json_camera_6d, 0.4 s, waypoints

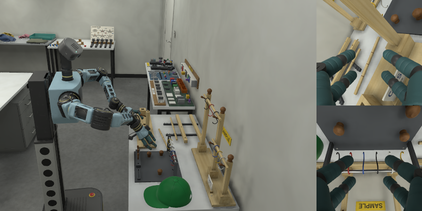R -37 232 1643, 57 72 40, -10 -43 90, 45, tips 19 -30 131, 19 30 131, -19 30 131, -19 -30 131. L -133 108 1920, 83 55 -9, -56 81 -20, 39, tips 19 27 131, 19 -28 131, -19 -28 131, -19 28 131. Base. Camera 1060, 5 -91 -42
{"right": {"position": [-0.037, 0.232, 1.643], "rotation": [-0.819, 0.549, 0.169, -0.101, -0.427, 0.899], "gripper": 0.045, "thumb": [0.019, -0.030, 0.131], "index": [0.019, 0.030, 0.131], "middle": [-0.019, 0.030, 0.131], "ring": [-0.019, -0.030, 0.131]}, "left": {"position": [-0.133, 0.108, 1.920], "rotation": [0.032, -0.214, -0.976, -0.559, 0.806, -0.195], "gripper": 0.039, "thumb": [0.019, 0.027, 0.131], "index": [0.019, -0.028, 0.131], "middle": [-0.019, -0.028, 0.131], "ring": [-0.019, 0.028, 0.131]}, "base": [0.000, 0.000, 0.000]}

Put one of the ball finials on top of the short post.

{"right": {"position": [0.020, 0.337, 1.603], "rotation": [-0.915, 0.393, 0.085, -0.095, -0.417, 0.904], "gripper": 0.044, "thumb": [0.019, -0.030, 0.131], "index": [0.019, 0.030, 0.131], "middle": [-0.019, 0.030, 0.131], "ring": [-0.019, -0.030, 0.131]}, "left": {"position": [-0.146, 0.105, 1.927], "rotation": [0.122, -0.049, -0.991, -0.384, 0.919, -0.093], "gripper": 0.039, "thumb": [0.019, 0.027, 0.131], "index": [0.019, -0.028, 0.131], "middle": [-0.019, -0.028, 0.131], "ring": [-0.019, 0.028, 0.132]}, "base": [0.000, 0.000, 0.000]}
